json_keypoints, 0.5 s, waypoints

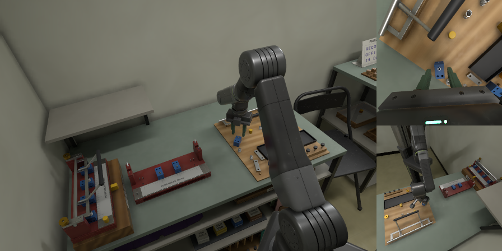R 439 -441 68, 0 0 -100, -99 -13 0, 40. Base. Camera 107 386 851, 47 -62 -63, -84 -54 -10
{"arm": {"points": [439.6, -440.7, 188.2, 469.3, -436.8, 68.1, 409.4, -444.7, 68.3]}, "base": [0.0, 0.0, 0.000]}

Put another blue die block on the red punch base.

{"arm": {"points": [439.8, -441.3, 153.7, 469.5, -437.2, 33.7, 409.6, -445.1, 33.8]}, "base": [0.0, 0.2, 0.000]}
